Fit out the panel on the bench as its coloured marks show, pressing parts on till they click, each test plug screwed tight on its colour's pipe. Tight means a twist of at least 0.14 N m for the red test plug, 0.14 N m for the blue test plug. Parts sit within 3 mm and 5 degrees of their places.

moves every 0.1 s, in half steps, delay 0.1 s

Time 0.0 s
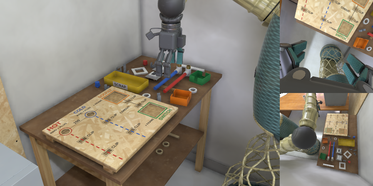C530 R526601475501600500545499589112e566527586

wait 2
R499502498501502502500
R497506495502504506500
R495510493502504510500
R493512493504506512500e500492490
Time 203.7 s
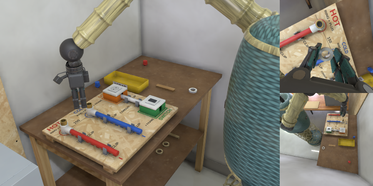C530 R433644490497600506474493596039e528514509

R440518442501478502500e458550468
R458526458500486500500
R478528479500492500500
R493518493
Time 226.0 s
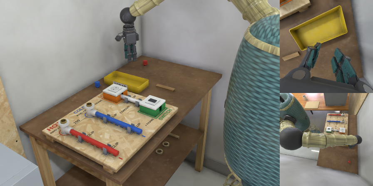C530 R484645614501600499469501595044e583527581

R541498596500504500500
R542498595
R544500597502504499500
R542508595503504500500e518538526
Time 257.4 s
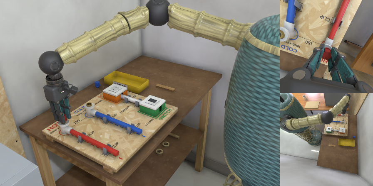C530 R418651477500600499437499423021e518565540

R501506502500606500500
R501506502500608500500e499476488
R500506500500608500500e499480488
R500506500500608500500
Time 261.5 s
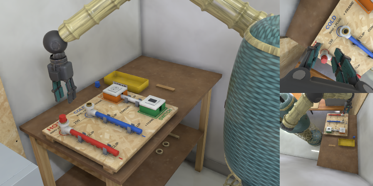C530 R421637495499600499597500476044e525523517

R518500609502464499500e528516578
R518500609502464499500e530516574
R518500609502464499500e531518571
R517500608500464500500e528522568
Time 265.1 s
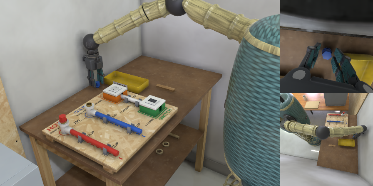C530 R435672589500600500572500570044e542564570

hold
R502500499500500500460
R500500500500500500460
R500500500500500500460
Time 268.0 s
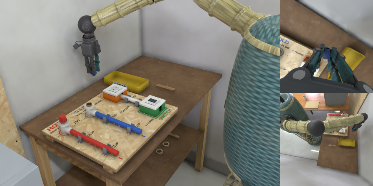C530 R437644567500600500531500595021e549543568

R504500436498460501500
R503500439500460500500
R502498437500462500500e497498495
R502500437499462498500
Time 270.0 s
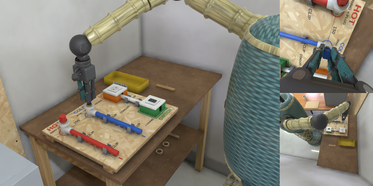C530 R440647508500600498418501557021e539544559

R500498497
hold
R500500500
hold
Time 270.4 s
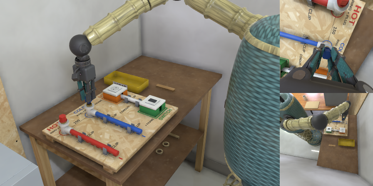C530 R440646508500600498418501557021e539544559

R500500500501504502500
R499504498
R499508498
R500514500
R500516500
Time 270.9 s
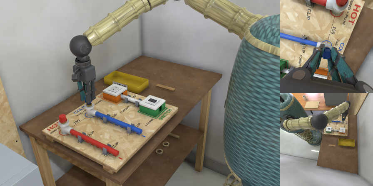C530 R440647508499600499419500559021e539544559

R502512499
R500506497
hold
hold
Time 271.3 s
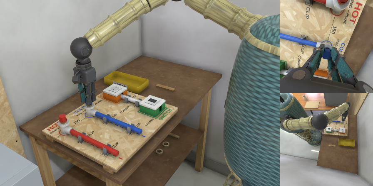C530 R440649508499600499419500559021e539544559

R499504498500516500500
R499506498500536500500e497498495
R499506498500566500500
R499506498500590500500e495474479
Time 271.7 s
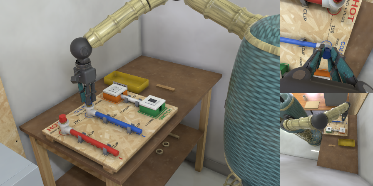C530 R440649508499600499427500568021e539544558

R500506497500602500500
R499504498500604500500e494466470
R499504498500606500500
R499504498498608501500e493466466
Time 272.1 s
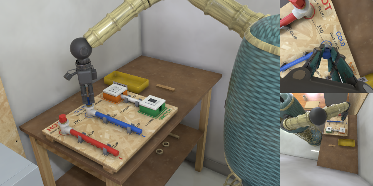C530 R440650508499600499489500599021e537537553

R500504497498608501500
R499504498498606501500e493464459
R499502498500604500500
R499502498498604501500e490466455
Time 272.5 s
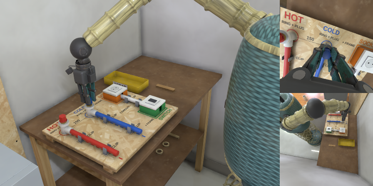C530 R440650508500600499570501571021e535527541

R500502497498606501500
R499502498498606501500e489466446
R498502497500604500500
R499502496500606500500e490470441
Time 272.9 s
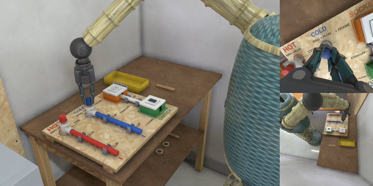C530 R440650508500600499599500510021e534521533

R499500496498606501500
R499500496498606501500
R499500496500604500500e487476433
R499500496500596500500
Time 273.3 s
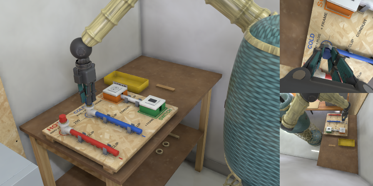C530 R440650508500600498577499437021e532515519

R498500497498560501500
R499498496500522500500
R498498497500504500500
hold
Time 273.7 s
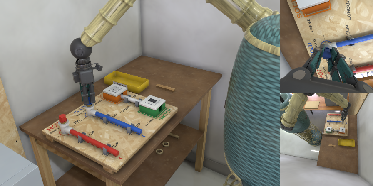C530 R440650508500600499541499409021e530512511

R499500496500500500515
hold
hold
R500498500
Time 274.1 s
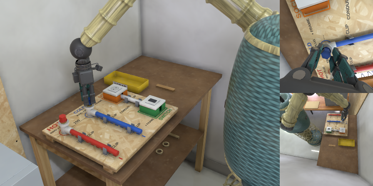C530 R440650508500600499540499408037e530512510

R500498500500496500500
R501496502500484500500
R501496502500466500500
R501498502500436500500e511512551
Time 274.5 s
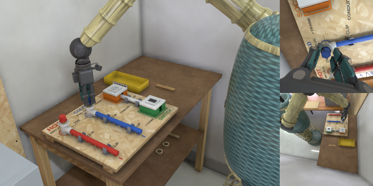C530 R440650508500600499545499411036e530512511

R500500503500410500500
R500502503500398500500e512526570
R500502500500396500500
R500500500500396500500e512532565
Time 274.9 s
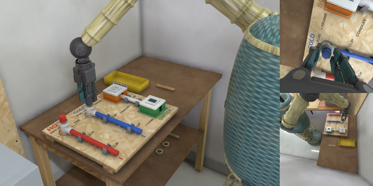C530 R440650508500600499588500452036e532516523

R500500500500396500500
R501500502500396500500e511536561
R500500500500396500500
R502502499500396500500e511538554
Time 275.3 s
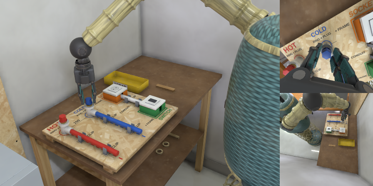C530 R440650508500600499596501528036e535523536

R500502497500396500500
R500502500500396500500e508540546
R500500500500396500500
R500500500500396500500e509540540
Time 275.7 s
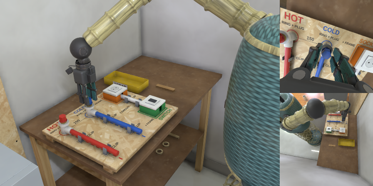C530 R440650508500600499548501588036e536531547

R500500497500396500500
R500500500500396500500e506538533
R500500500500396500500
R500502500500396500500e505536528
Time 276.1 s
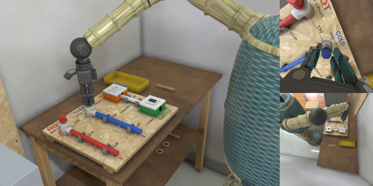C530 R440650508499600499472501596036e538539555

R500502497500396500500e504538527
R502500499500396500500
R500500500500396500500e505532521
R499500498500394500500
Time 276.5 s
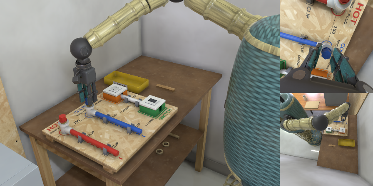C530 R440650508499600499408500540036e539548561

R500502500500396500500e504532519
R502500499500396500500
R500500497500396500500e503530515
R499500498500396500500
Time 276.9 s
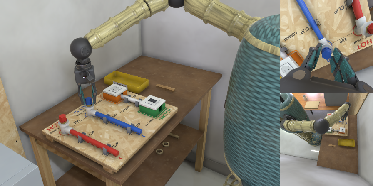C530 R440650508499600499407499463036e540555565

R500502500500404500500e504526512
R500498500500438500500
hold
hold
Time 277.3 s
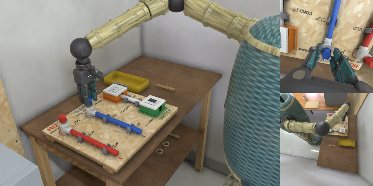C530 R440650508500600499440499420036e540558566

R499502498500500500478
R500500500
hold
hold
